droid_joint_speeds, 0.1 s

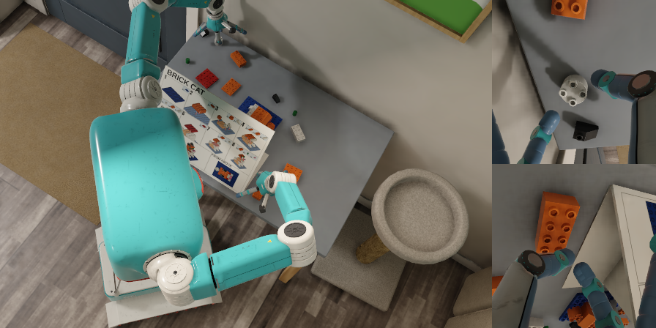R joints 101 20 -112 90 115 -32 -33, 394 54 63, -10 36 -93, -25 89 37, 4, tips 0 -9 123, 92 0 112, 0 9 123, -96 0 108. L joints 44 94 -76 71 -60 49 -127, 388 678 64, 19 -5 -98, -25 -97 0, 43, tips 0 28 123, 96 0 108, 0 -28 123, -96 0 109. Torso joints 391. Base. Camera 13 -507 1732, 19 35 -92, 97 -23 11

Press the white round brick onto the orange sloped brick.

[0.00, 0.00, 0.00, 0.00, 0.00, 0.00, 0.00, 0.97, 0.000, 0.000, 0.000, 0.000, 0.000, 0.000, 0.000, 0.000, 0.000, 0.000, 0.000, 0.000, -0.09, -0.08, 0.01, -0.26, 0.12, -0.02, -0.14, 0.66, 0.000, 0.000, 0.000, 0.000, 0.000, 0.000, 0.000, 0.000, 0.000, 0.000, 0.000, 0.000, 0.000, 0.000, 0.000, 0.00]
